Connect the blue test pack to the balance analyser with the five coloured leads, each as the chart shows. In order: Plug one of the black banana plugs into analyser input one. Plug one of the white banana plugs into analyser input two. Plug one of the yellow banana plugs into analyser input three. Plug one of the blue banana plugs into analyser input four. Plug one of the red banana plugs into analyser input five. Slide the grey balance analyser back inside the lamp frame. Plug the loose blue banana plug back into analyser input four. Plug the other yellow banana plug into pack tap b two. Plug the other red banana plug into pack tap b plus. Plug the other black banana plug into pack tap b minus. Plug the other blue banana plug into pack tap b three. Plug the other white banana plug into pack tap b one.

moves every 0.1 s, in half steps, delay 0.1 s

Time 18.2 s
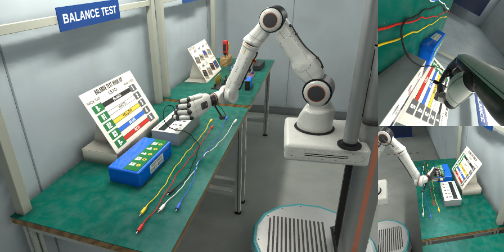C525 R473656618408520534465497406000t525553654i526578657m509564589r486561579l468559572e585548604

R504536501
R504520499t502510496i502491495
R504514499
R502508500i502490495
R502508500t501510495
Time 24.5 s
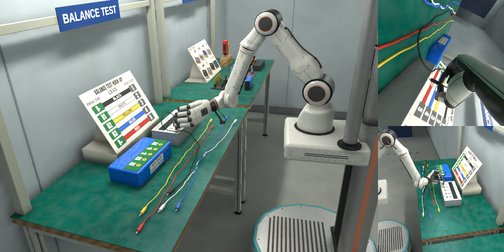C525 R474661618409523534465503406000t524554655i526577657m509562605r486557594l469555584e583549605

Rt501506496i501494496m500500498r500500498l501500499
Rt502514492i503487492m500499495r500500496l501501496
Rt503519490i504483490r500500496
Rt502514493i502487493m500500495r500500496l501501496
Rt502511495i502489495m500500495r500500496l501501497
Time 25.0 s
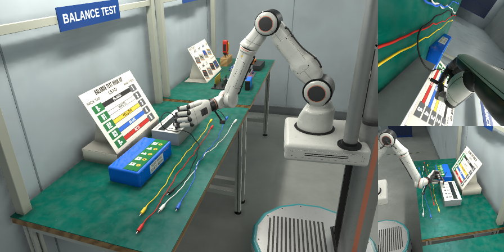C525 R474661618409523534465503406000t524556654i526575656m509561600r486557590l470556581e583549605

Rt502511495r500501496l501501497
Rt502509496i502492496m500500496r500501496l500501497
Rt500506497i500494497m500501496r500501496l500501497
R502506502m500501498r500502498l500500499
R502512502t500504498i500496498m500501502r500501501l500499501
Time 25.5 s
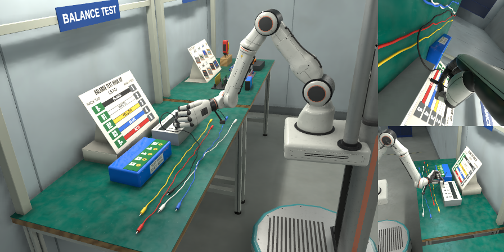C525 R474661618409523534465503406000t524555655i527575657m509562593r486558584l469558576e583549605

R502516502m500500504r500500503l501499503
R504520501m500500505r500499503l501499503
R506526501r500500503
R506530501
R506532497
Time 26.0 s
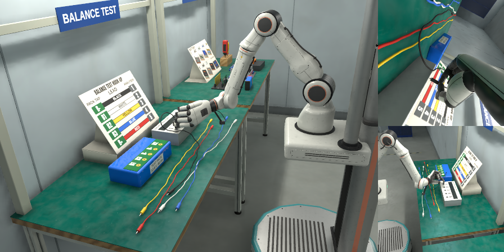C525 R473662619409521534465502406000t524556654i526576657m509562598r486558588l470556579e582550606

R505534495
R505536495t501505498i501493497
R506536499
Rt502506497i502492496m500500499r499500499
hold
